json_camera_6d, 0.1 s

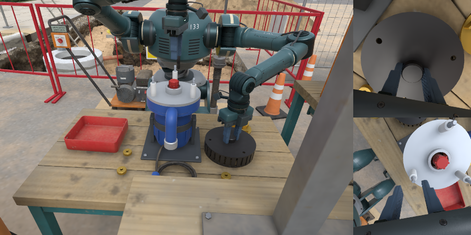R -1 -213 752, -3 84 54, -30 50 -81, 35. L 193 72 797, -3 85 53, 89 -22 41, 35. Base. Camera 1260, 3 -85 -53
{"right": {"position": [-0.001, -0.213, 0.752], "rotation": [0.954, 0.181, -0.238, -0.297, 0.504, -0.811], "gripper": 0.035}, "left": {"position": [0.193, 0.072, 0.797], "rotation": [-0.464, -0.484, 0.742, 0.885, -0.223, 0.408], "gripper": 0.035}, "base": [0.000, 0.000, 0.000]}

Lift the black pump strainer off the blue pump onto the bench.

{"right": {"position": [-0.002, -0.206, 0.756], "rotation": [0.954, 0.181, -0.237, -0.297, 0.505, -0.810], "gripper": 0.035}, "left": {"position": [0.193, 0.074, 0.799], "rotation": [-0.464, -0.484, 0.742, 0.885, -0.223, 0.408], "gripper": 0.052}, "base": [0.000, 0.000, 0.000]}
